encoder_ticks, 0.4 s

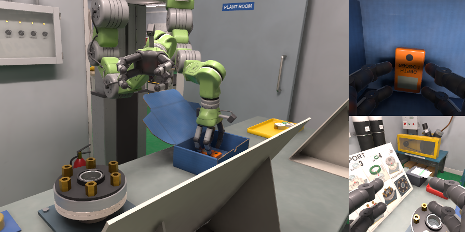R joints 8 -22 58 92 107 82 -76, 547 -443 1181, 55 -79 -26, -82 -57 0, 60, tips 19 -38 147, 18 37 147, -18 37 146, -18 -38 146. L joints -37 23 48 23 132 122 -89, 513 -99 914, -1 12 -99, 11 -99 -12, 42, tips 18 31 146, 18 -27 145, -18 -28 145, -18 28 146. Torso joints 768. Base. Camera 1009 -846 1269, -64 72 -27, 74 67 5
2138,1802,2713,3092,3266,2980,1187,60,19,-38,147,18,37,147,-18,37,146,-18,-38,146,1628,2307,2598,2309,3554,3441,1030,42,18,31,146,18,-27,145,-18,-28,145,-18,28,146,768,0,0,2048

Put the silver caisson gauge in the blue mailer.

2138,1802,2713,3092,3267,2980,1187,60,19,-38,147,18,37,147,-18,37,146,-18,-37,147,1629,2310,2733,2252,3465,3577,934,60,18,37,147,18,-38,146,-18,-38,146,-18,38,147,768,0,0,2048
